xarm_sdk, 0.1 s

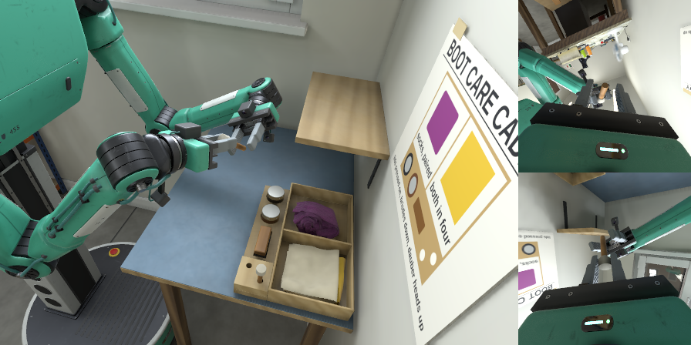R 510 37 362, 46 84 -28, -88 42 -20, 22. L 535 76 328, -3 -99 -10, 86 -8 51, 42. Base. Camera 667 -444 731, -12 74 -66, 97 23 7
right.set_servo_cartesian([509.6, 37.2, 362.5, -145.3, 69.9, -82.5])
right.set_gripper_position(173)
left.set_servo_cartesian([535.1, 75.9, 327.8, 101.6, 58.9, 8.1])
left.set_gripper_position(328)
base.move(0.0, 0.0, 0.0)

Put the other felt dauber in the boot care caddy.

right.set_servo_cartesian([509.6, 37.3, 362.5, -145.0, 69.9, -82.3])
right.set_gripper_position(3)
left.set_servo_cartesian([536.0, 91.8, 328.8, 101.6, 58.9, 8.0])
left.set_gripper_position(359)
base.move(0.2, 0.0, 0.0)
